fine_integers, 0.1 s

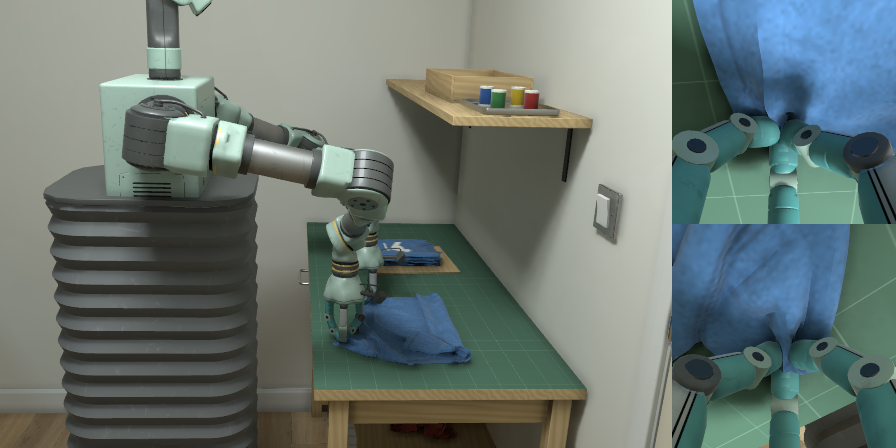R 393 19 16, 0 -1 -100, -91 -40 0, 2, tips 0 -8 146, 9 6 147, -7 5 148. L 461 237 16, 0 0 -100, 44 -90 1, 0, tips 0 6 146, 9 -6 146, -4 -3 147. Base. Camera 278 -1345 672, 6 96 -28, 100 -6 3
39308,1933,1604,26290,-17137,116,213,0,-829,14631,906,606,14668,-661,453,14770,46055,23682,1585,30545,7107,47,0,0,589,14579,899,-615,14608,-437,-299,14686,0,0,0

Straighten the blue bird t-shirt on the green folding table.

39178,1959,2078,26246,-17181,102,3150,0,1745,12971,-2055,-1232,12098,2582,-1494,11805,45965,23807,2024,30568,6973,23,3157,0,-1794,12941,-2060,1194,12125,2552,1502,11892,-3,4,4
